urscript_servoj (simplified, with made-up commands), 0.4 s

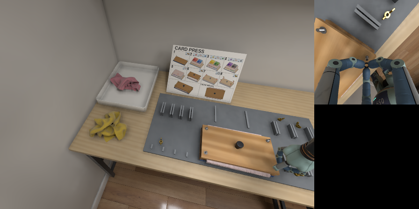R joints 34 26 121 8 28 134, 329 -229 102, -1 1 -100, -100 -9 0, 10, tips 0 -13 132, 11 6 133, -11 6 133. Torso joints 293. Base. Camera 44 227 738, 60 14 -79, 23 -97 0
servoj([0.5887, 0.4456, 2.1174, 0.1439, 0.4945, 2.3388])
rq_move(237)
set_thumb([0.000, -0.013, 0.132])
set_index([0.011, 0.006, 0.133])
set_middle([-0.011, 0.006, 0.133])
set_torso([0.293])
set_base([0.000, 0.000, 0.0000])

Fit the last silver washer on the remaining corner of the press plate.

servoj([0.5902, 0.4694, 2.1130, 0.1494, 0.4759, 2.3311])
rq_move(255)
set_thumb([0.000, -0.010, 0.130])
set_index([0.006, 0.003, 0.129])
set_middle([-0.006, 0.003, 0.130])
